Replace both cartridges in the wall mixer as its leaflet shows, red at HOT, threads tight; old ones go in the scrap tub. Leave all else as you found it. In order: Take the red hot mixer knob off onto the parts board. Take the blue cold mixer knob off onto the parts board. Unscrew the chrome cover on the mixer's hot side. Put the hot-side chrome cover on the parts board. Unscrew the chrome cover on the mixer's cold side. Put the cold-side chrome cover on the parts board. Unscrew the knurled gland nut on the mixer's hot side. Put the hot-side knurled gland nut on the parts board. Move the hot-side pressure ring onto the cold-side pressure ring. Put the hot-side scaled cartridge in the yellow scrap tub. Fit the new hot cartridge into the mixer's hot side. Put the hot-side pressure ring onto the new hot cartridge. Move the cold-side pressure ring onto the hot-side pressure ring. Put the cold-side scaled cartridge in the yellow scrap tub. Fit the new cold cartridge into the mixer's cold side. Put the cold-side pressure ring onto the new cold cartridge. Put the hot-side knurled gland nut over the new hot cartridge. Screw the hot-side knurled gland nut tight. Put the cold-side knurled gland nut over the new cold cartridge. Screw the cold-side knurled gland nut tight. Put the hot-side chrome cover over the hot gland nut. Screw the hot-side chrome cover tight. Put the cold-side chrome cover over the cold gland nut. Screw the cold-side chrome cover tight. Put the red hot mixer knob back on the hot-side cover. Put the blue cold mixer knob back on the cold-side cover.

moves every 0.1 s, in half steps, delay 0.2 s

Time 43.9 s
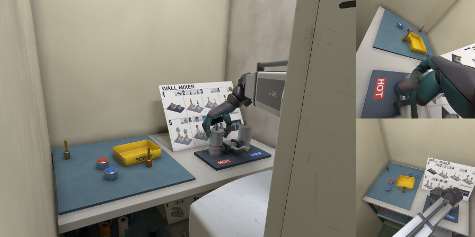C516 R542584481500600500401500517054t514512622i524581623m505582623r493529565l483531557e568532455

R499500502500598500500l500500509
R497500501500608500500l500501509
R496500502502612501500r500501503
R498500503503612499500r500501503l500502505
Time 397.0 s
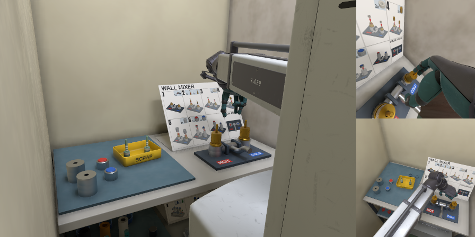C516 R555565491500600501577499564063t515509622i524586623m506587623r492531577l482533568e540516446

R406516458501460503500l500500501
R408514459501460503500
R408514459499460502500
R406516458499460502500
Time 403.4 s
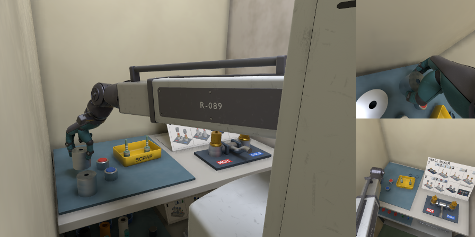C516 R427584433500600501410499544048t515515622i524577623m507578623r492529569l483530559e473532408

R599476545500498500500
R601478546
R601478546
R601478546501498498500
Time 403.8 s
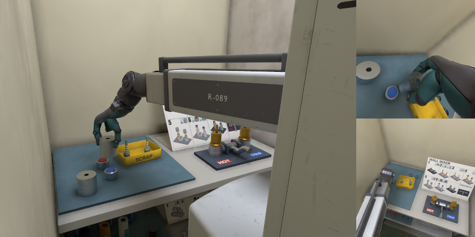C516 R448578442499600500409499543048t515515622i524577623m507578623r492528565l483531557e491527414

R601478546
R601478546
R601478546
R599478545498498499500
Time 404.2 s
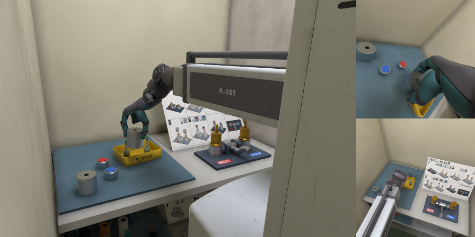C516 R471573452499600501409499541048t515515622i524577623m507578623r492528565l483531557e513522422

R599478545
R601478546499498497500
R601478546
R600478548
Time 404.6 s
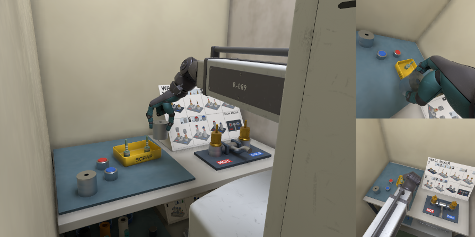C516 R492568460499600500409499540048t515515622i524577623m507578623r492528565l483531557e530518430

R598478547
R601478546501498498500
R601476546
R599478545498498499500
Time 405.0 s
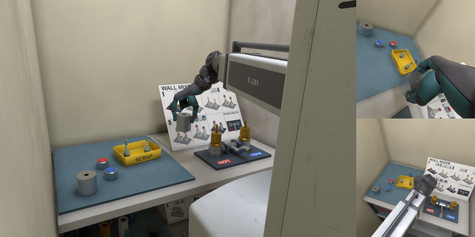C516 R513563469499600500408499540048t515515622i524576623m507578623r492528565l483531557e547514438

R595484545
R587490542
R565502531501498498500
R540512520
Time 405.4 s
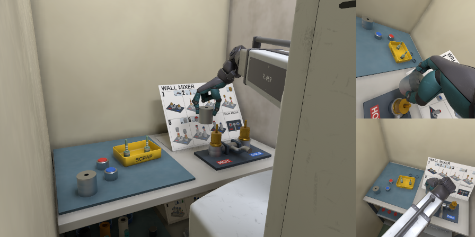C516 R534559478499600500408499538048t515515622i524576623m507578623r492528565l483531557e563511447

R517510511
hold
hold
hold
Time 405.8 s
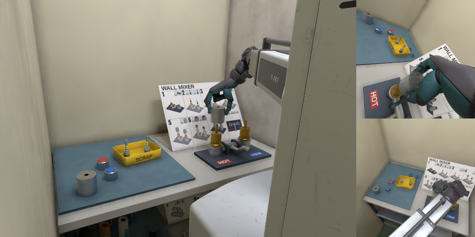C516 R542560481499600500407499538048t515515622i524576623m507578623r492528565l483531557e567512449

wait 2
R498502499
hold
R497500501
hold
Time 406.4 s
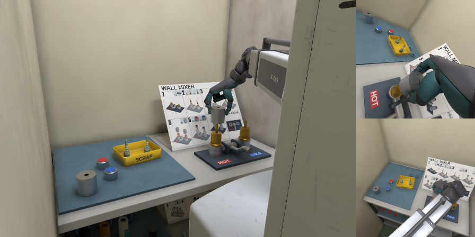C516 R542561481500600501407499538048t515515622i524576623m507578623r492528565l483531557e567512449

hold
R501512503
R500526504498500499500
R498534503
R499536502
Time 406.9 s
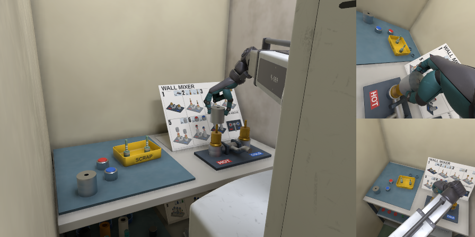C516 R541561481500600501407499538048t515515622i524576623m507578623r492528565l483531557e567513449

R500538500
R500540500
R499538502
R499538502
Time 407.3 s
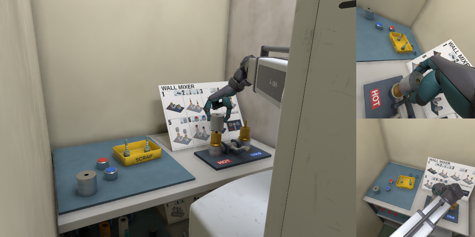C516 R541570481500600500407500538048t515515622i524576623m507578623r492528565l483531557e567521450

R499538502
R500538500
R501530503
R499524502t502517497i498492500m500492499r500501498
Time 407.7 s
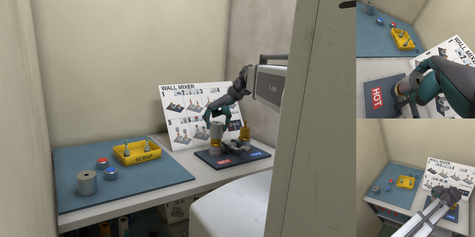C516 R541577481500600500407500538048t515515622i524576623m507578623r492528565l483531557e567526450

R500518500
R500514500
hold
R499504502t501514498i499493499m500493499
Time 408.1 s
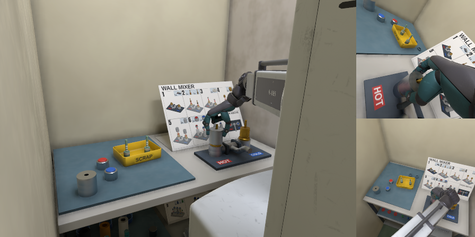C516 R541583481500600500407500538048t516515622i523577623m507578623r492529564l483531557e567530450

Rt501512498i500494499m500495499
Rt501510498i500495499m500496499
Rt501511498m500495499
R499504502500502500500t501516497i499492499m500492498
R499504502500508500500
R499502502500516500500t501517496
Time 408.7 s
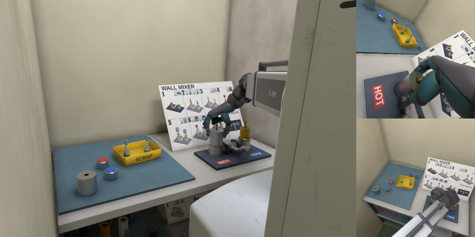C516 R541584481500600500408500538048t516514622i524577623m507578623r492529564l483531557e567531450

R499502502500526500500t501517497
R499504502500546500500
R499504502500566500500
R499504502500584500500
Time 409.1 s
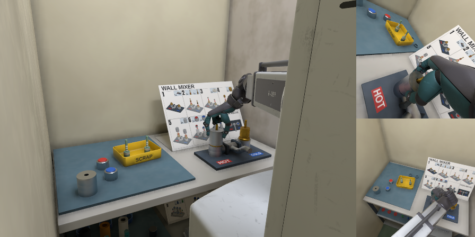C516 R541584482500600500417500556048t516515622i524577623m507578623r492529564l483531557e565531445

R501504503500594500500
R501504503500598500500
R501504503500600500500
R499504502501600498500
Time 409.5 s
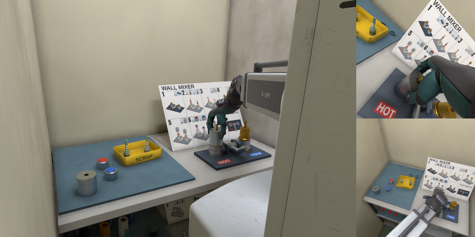C516 R541584482500600499468501595048t515515622i524577623m507579623r492529564l483531557e555531433

R499504502501600498500
R502504501499600497500
R502504501499600497500
R502504501499600497500
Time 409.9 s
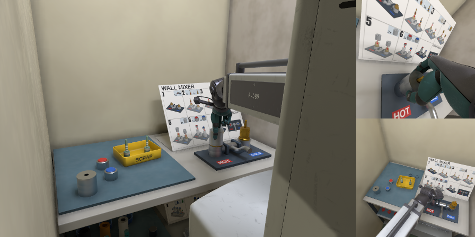C516 R542584482499600500538501592048t516516622i524578623m507580623r492529564l483531557e540531431

R502504501498600499500
R502504501498600499500
R502504501498600499500
R500504500498600499500
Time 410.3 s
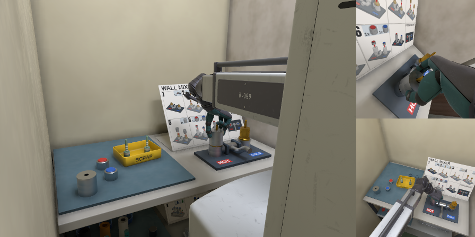C516 R542584482499600501585500552048t516516622i524578623m507579623r492529564l483531557e529531439

R500504500496598500500
R500504500496592500500t499515497i499490499m499490499
R500504500497580501500t499511498i499492500m499493499
R500504500497558501500t500504500i500498500m500498500r500500499
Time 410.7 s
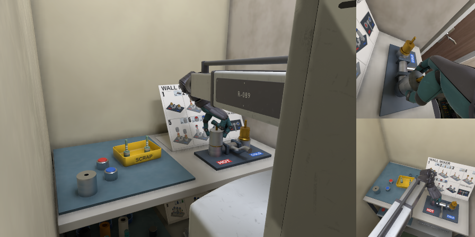C516 R542584482500600501597500477048t517516622i524578623m507579623r492529564l483531557e521531461

R500504500497538501500t501500500i500501500m500501500r500500501
Rt500499500r499500500
R499502502499500502500i500501500m500501500r500500499
R499500502500486500500t500499500i500501500m500501500r500500499
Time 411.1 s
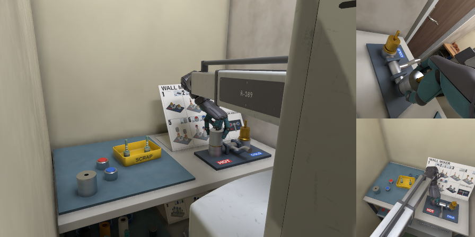C516 R542584482500600500586500449051t517514622i524579623m507581623r492529565l483531557e522532469

R499498502500474500500t500497500i500503500m500503500
R499500502500454500500t499494500i499508500m500507500r500500503l500500503
R500500500500432500500t499493500i499509500m500508500r499501507l500500505
R500500500500416500500m500505500r499501506l500501510
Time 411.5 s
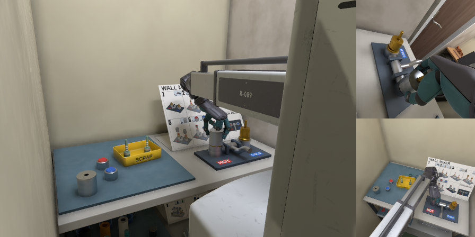C516 R542584482500600500594500467057t517511622i524583623m507584623r492529565l483531557e521532464

R498500499500406500500t499497500i500502500l500501506
R497500501503400499500t499499500r500501503
R498500499503398499500r500501503l500500502
R500500500502400501500r500501503l500500503
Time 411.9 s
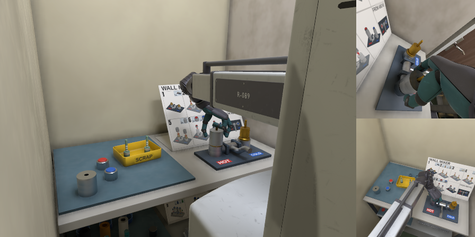C516 R542584482500600499597501522068t516506622i524589623m507589623r492530572l482531564e522531452

R500500500502400501500r500501503
R501500498502400501500r500501502l500501502
R501498498502398501500r500500502l500501502
R501498498503400502500l500501504
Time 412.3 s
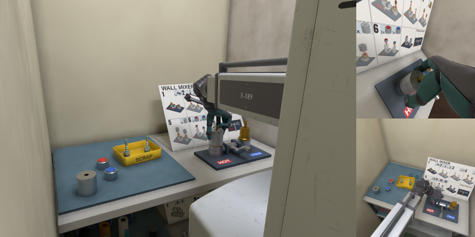C516 R541584482500600499558501582068t515506622i524589623m507589623r492531576l482531567e532531435

R502498501503400502500
R502500501501400503500l500500502
R503500502501400503500
R503498502501400503500
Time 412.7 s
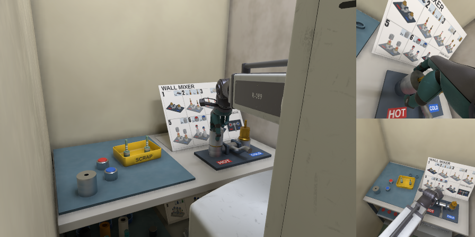C516 R541584481501600499479502598068t515506622i524589623m507589623r492531578l482532570e552531431

R502498501501400503500t500502500m500499500
R502500501501398503500t500505500i500497500m500495500
R502500501500400504500
R502500504498408503500t500504500i500496500m500495500
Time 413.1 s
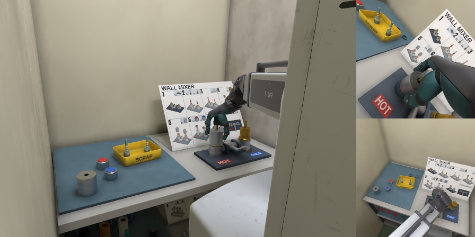C516 R541584481501600500420501559065t515507622i524588623m507588623r492531578l482532570e564531443

R502500504499420502500i500496500m500495500
R501500503497442501500t500502500i500495500m500495500
R502500501497464501500t500502500i500495500m500494500
Rt500503500i500495500m500494500
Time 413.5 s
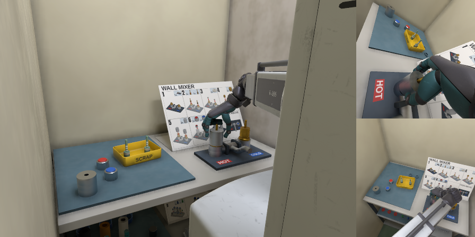C516 R542584481500600501400500507055t515512622i524583623m507581623r492531578l482532570e568532458

R500500500497500501500t500503500i500495500m500499500
R500500500497514501500t500503500i500495500m500499499
R499500502500526500500t500499500i500495500
R499500502500548500500t500503500i500499500m500495499
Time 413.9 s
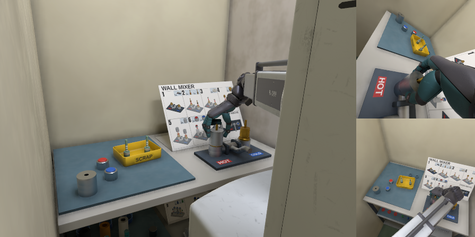C516 R542584481500600500400500502051t515513622i524578623m507579624r492531578l482532570e568532460

R499500502500568500500t501510499i499496500m499492499r500499497l501500498
R500500500500584500500t501516497i499494499m499490498r500499496l502499496
R500500500501594498500t502516497i499493499r500499496
R499500502501600498500m500490498r500499496l502499496
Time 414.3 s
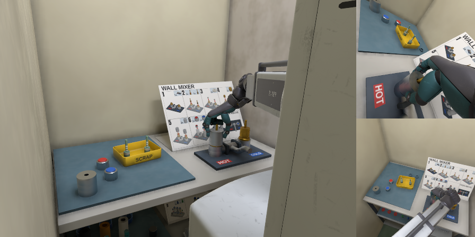C516 R541584481500600499412500547048t515515622i524577623m506579623r492531576l482532568e566531447

R499500502500602500500i499492500r500499496l501499496
R499500502502600501500t501513498m500489498r500499496l501499496
R499500502501600498500r500499496l501499496
R500502500499600497500r500499496l501500497
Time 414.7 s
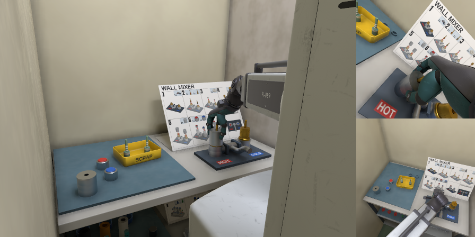C516 R541584482499600499465501594048t515516622i524578623m506579623r492530572l483530563e556531433

R499502502499600497500
R500502500499600497500i499491499r500499496l500500498
R500502500499602497500
R500502500499602497500r500499496l500501498
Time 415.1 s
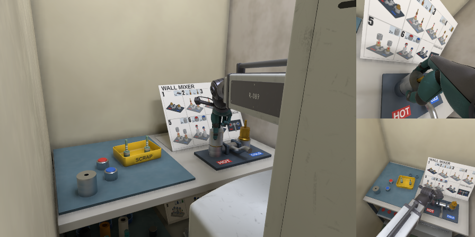C516 R541584482499600499527501596048t515516622i524578623m506579623r492529569l484530560e544531430

R500502500498602499500
R500502500498602499500
R500502500497602498500t499513497r500501498l500501499
R500502500497600498500
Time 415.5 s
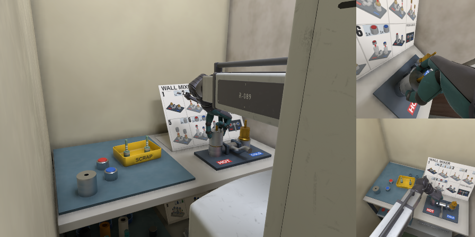C516 R542584482499600501589501545048t516516622i524578623m506579623r492528566l483531557e526531442

R500502500496598500500
R498502499497592501500m500490498r499501498
R498502499497580501500t499510498i499494499m500492498
R498500499497558501500t500504500i500498500m500498500r500500499
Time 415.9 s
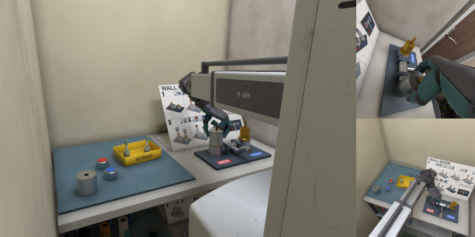C516 R542584482500600501597500477048t516515622i524578623m507579623r492529564l483531556e521532461

R498500499497538501500t500499500i500501500m500501500r500500501
R498500499497518501500
Rt500499500i500501500m500501500
hold
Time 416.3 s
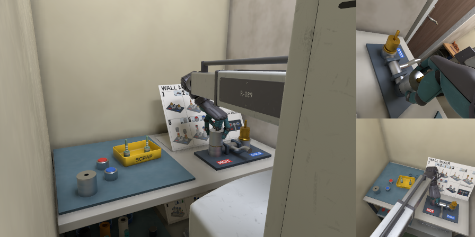C516 R542584482500600500586500448051t516514622i525579623m507581623r492529565l483531556e522532469

Rt500497500i500503500m499503500
Rt499494500i499508500m499507500r500500503l500500502
Rt499492500i499510500m500508500l500499506
R501500503t499495500i499507500r499502509l500500510
R501500503500496500500l500500506
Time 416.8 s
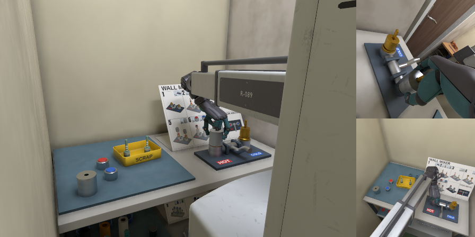C516 R542584482500600500586500448063t516508622i524587623m506587623r492529567l483531558e522532469

R501500503500486500500r499501506l500501508
R501500503500476500500r500501503l500501506
R500500500500458500500r500501503
R500500500502438501500
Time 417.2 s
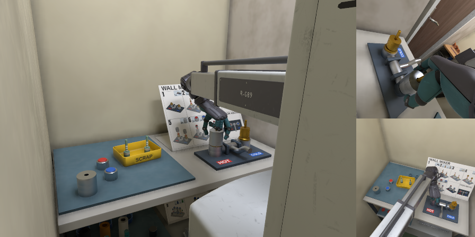C516 R542584482500600500590500457068t515506622i524590623m507589623r491531576l482531567e522532467

R500500500502418501500r500500501l500501502
R499500502500406500500
R497500501501400498500
R498500499503400499500
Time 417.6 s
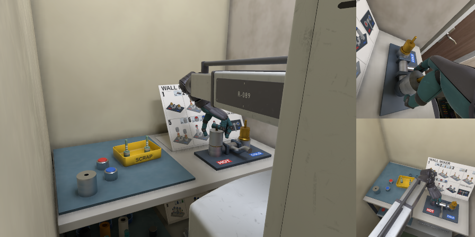C516 R542584482499600499600501501068t515506622i524590623m507589623r491532578l482532570e521532457

R499500497502400501500
R500500500502400501500
R500500500502400501500
R501500498503400502500
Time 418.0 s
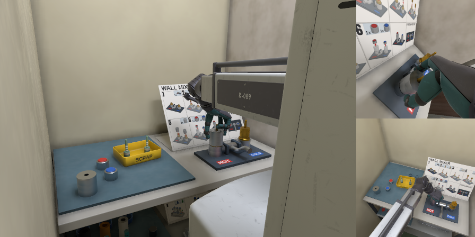C516 R541584482500600499568501574068t515506622i524590623m507589623r491531579l482532570e532531436

R501500498503400502500
R503500499503400502500
R502498501502400501500
R502498501501400503500
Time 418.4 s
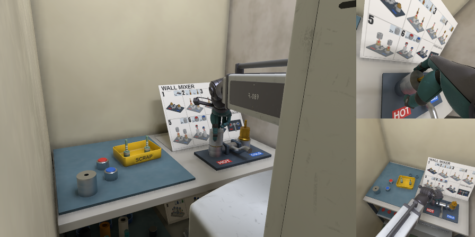C516 R541585482501600499501501600068t515506622i524590623m507589623r491531579l482532570e547531430

R502498501501398503500
R503500502501398503500t500501500
R503500502501400503500t500505500i500497500m500496499
R502500504499400502500
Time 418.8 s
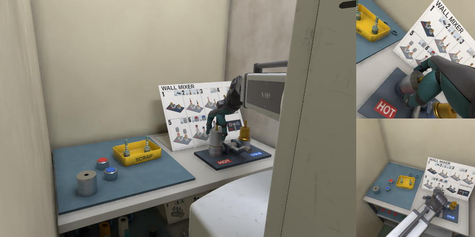C516 R541584481501600500441501581068t515506622i524590623m507589623r491531579l482532570e558531435

R501500503499406502500i500496500m500495500
R501500503498416503500i500495500m500495500
R502500501498438503500t500501500i500494500m500495500
R502500501497460501500t500502500i500494500m500495500
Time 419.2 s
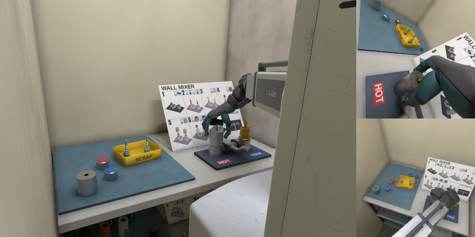C516 R542584481500600501402500518059t515511622i524585623m507584623r491531579l482532570e568532455

R500500500497480501500t500502500i500495500m500495500
R499500502497496501500t500503500i500495500m500495500
R501500503500512500500t499503500i500495500m500501500
R502500501500524500500t499501500i500499500m500499500
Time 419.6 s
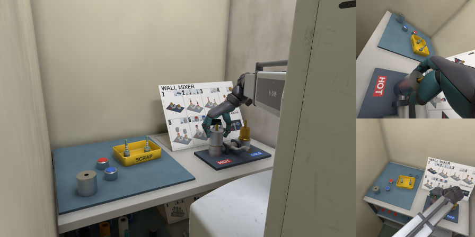C516 R542584481500600500400500500051t516513622i524579623m507579623r491531579l482532570e568532460

R500500500500544500500t500507499i499497500m499496499r500499497l500500499
R499500502500564500500t502512498i499494500m499491498r500499496l501499496
R499500502500582500500t502514497i499492499m499490498
R499500502500594500500t502515497i499491499m500489498r500499496l502499496
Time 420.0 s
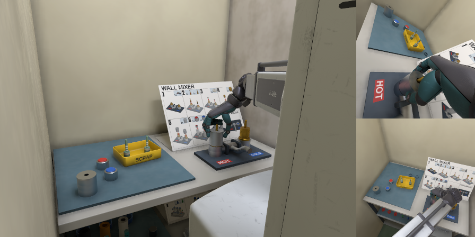C516 R542584481500600500403500523050t515514622i524578623m506580623r491531578l482532569e568532455

R499500502500598500500r500499496l502500496
R499500502500600500500t501514498i499491499r500499496l501500496
R499500502501600498500r500499496l501499496
R497500501501600498500r500499496l500499496
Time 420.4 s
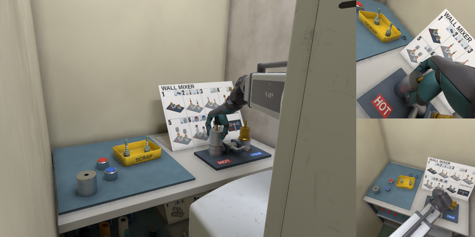C516 R542584482500600499439501579048t516515622i524578623m506579623r492530573l484531564e563531440

R497500501501600498500r500499496l500500496
R499500502501600498500r500499496
R499502502501600498500r500499496
R499502502501602498500r500500496l500500498
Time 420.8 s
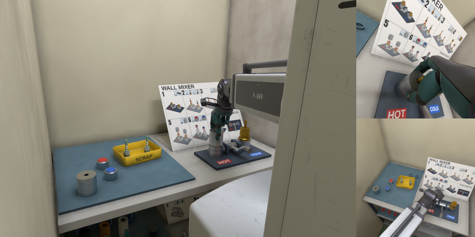C516 R542584482499600499515501599048t515515622i524578623m506579623r492529568l483531559e545531430

R499500502498602499500
R499500502498600499500
R499502502498600499500r500500497
R499502502497602498500
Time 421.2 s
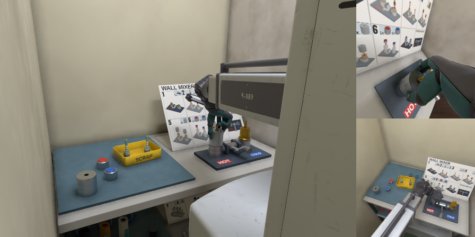C516 R542584482499600500577501564048t515515622i524577623m506579623r492528565l483531556e530531438

R499502502497602498500
R499502502497600498500
R499502502497594501500
R499502502497584501500t502512498i499493499m500491498
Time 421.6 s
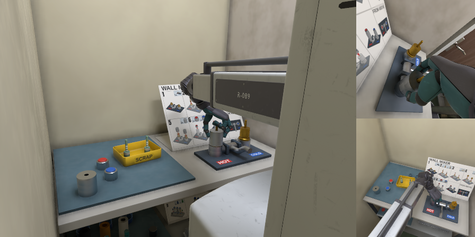C516 R542584482500600501600500505048t515515622i524577623m506579623r492528564l483531556e522532451

R499500502497562501500t501505499i500497500m500496499r500500499
R499500502497540501500t500499500i500501500m500501500r500500501
R497500501497520501500r499500500
R497502501498504499500t500499500i500501500m500501500r500500499
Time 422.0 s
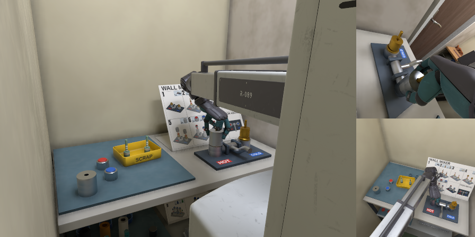C516 R542584482500600501588500452049t515515622i524578623m507580623r492528564l483531556e522532468

R499502502500488500500t500499500r500500499
R499500502500476500500t500497500i500502500m500502500
R499500502500458500500t500494500i499507500m500506500r500500503l500500502
R499500502500438500500t500492500i499511500m500510500l500500508
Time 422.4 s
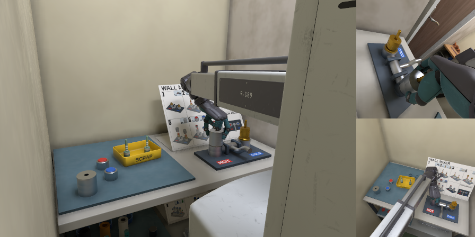C516 R542585482500600500589500454052t515513622i524580623m507581623r492528565l483531556e522532468

R500500500500418500500t500495500i500508500m500507500r499502507l500500506
R500500500500406500500i500503500m500503500r500501506l500501509
R498500499502402501500
R498500499503400499500r500501503l500501504
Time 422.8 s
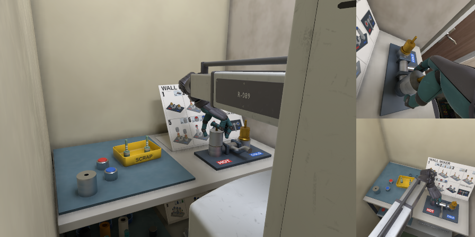C516 R542585482500600499600500501069t515506622i524590623m507590623r492529570l483531562e521532457

R498500499503398499500r500501503l500501502
R498500499502398501500l500501502
R500498500502400501500r499501503l500501502
R501498498502400501500l500501502
